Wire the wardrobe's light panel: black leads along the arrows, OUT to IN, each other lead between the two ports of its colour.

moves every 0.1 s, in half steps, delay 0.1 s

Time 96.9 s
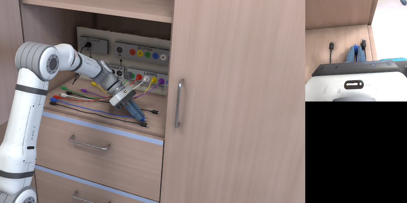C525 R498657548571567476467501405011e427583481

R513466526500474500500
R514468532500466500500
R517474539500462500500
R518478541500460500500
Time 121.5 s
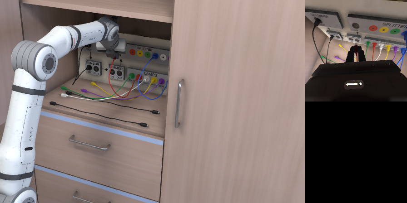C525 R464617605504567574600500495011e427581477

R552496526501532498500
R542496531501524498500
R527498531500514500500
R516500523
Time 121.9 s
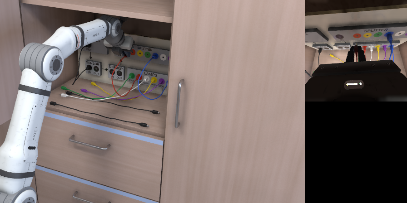C525 R477616611524567570595500468011e429585484

R506500512
hold
hold
hold
hold
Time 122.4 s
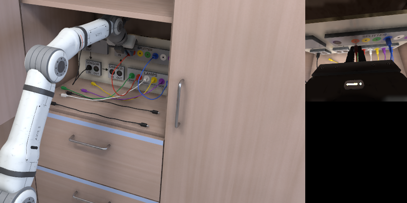C525 R479616615525567570594500466011e431587488

R501498506
R502498511
R503500517
R505500518503500499500
R506500516
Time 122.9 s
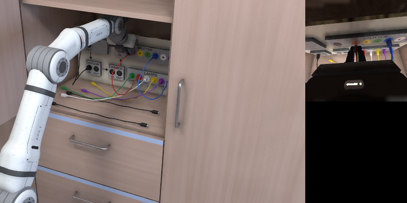C525 R479616617525567570594500466011e431589490

R506502516
R504502515
R504502515
hold
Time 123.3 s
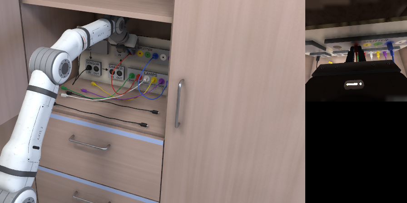C525 R480616619525567570594500466011e432590492

hold
R501500506
R499498502
R498498499
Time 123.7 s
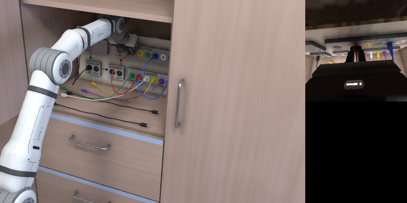C525 R480616619525567570594500466011e432590492

R498498499500500500500
hold
hold
R498498499500500500510
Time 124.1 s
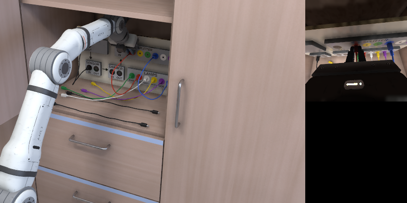C525 R480616619525567570594500466011e432590492

R498498499500500500509
hold
hold
hold
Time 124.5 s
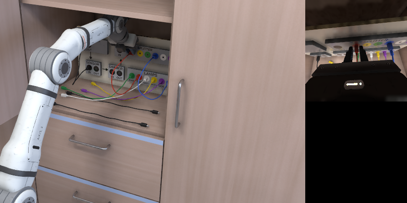C525 R480615618525567570594500466020e432590492

R500500500
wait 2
R498494496504500498500
R497486491508500498500
R494474481513500495500
R488468475516498494500
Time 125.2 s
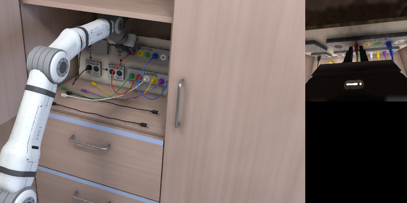C525 R480614617526564572594501466020e431589490

R473472472513488495500
R462482471508480496500
R449496472502470497500
R437506471498462499500
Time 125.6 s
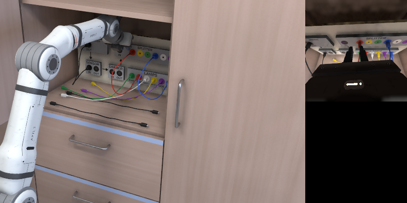C525 R473609611520557580597499476020e428583480

R436514473498460499500
R438520474497460498500
R439524475497460498500
R439530475496460499500
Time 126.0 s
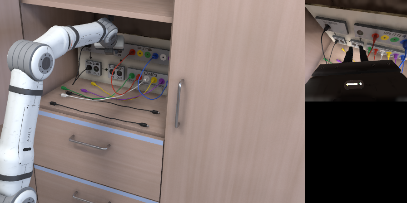C525 R460612606498558581600497504020e425580473

R442538475496458499500
R443542473496458499500
R446546472497460498500
R444546471497460498500
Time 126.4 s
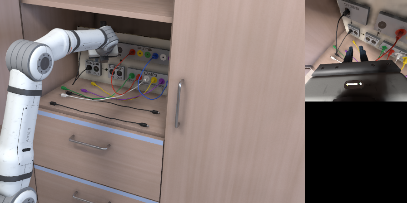C525 R448621600475560576594497534020e425579471

R443548470496460499500
R446548470496460499500
R446548472497458498500
R447546475497458498500
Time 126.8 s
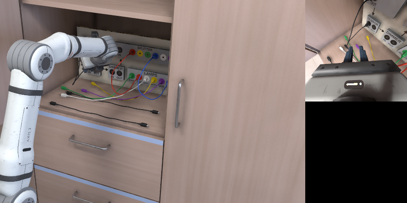C525 R436631594455562564580497559020e426579472

R446546482496460499500
R447544488496460499500
R450544495496460499500
R453544501496460499500
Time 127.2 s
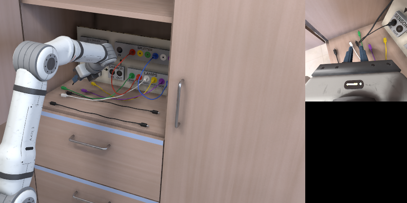C525 R426639590441564549562497578020e427582478

R454546510497460498500
R459544518498462499500
R467534516497470501500
R479522510497480501500
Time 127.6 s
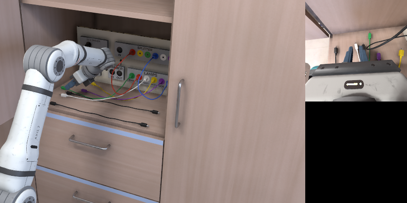C525 R416650592430566526534499594020e429588490

R491508503
R497502501
hold
hold
R493508503501502498500
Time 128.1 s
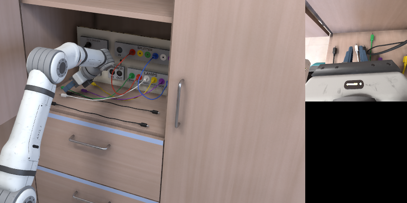C525 R414652593429567522529500596020e429591495

R488518504
R485528504501504498500
R487532505
R491524503
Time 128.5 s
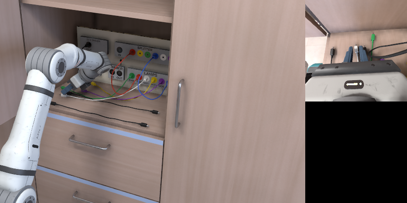C525 R412657594430567524531499595020e428591495

R493516503
R497508501
hold
hold
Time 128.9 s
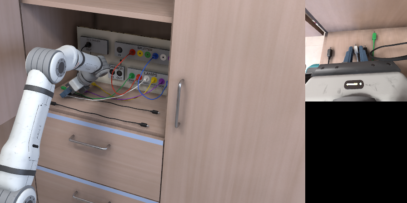C525 R410659595430567524531499595020e428591496

R500500500500500500480
hold
hold
hold
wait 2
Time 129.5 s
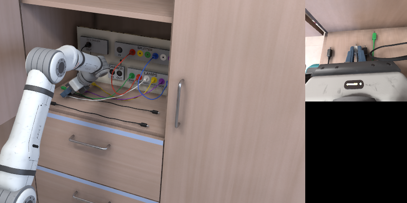C525 R410660595430567524531499595011e428591496

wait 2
R504486498500502500500
R508472496499504502500
R521450490501510503500
R539432486504518505500
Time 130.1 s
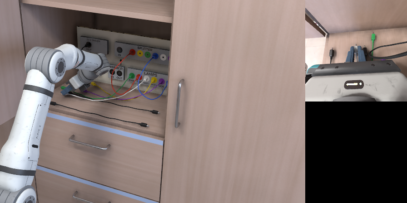C525 R412656594430567525533499594011e428591495

R559422478504528508500
R573420475504534508500
R581426478504538508500
R581432481506538509500
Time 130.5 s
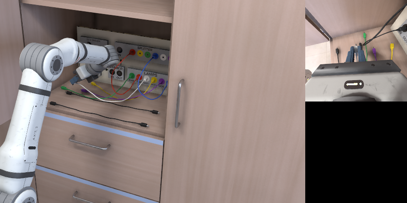C525 R425640590434562542552499585011e429585483

R584440488505540506500
R585444493504540505500
R587448497505540503500
R590452499505540503500
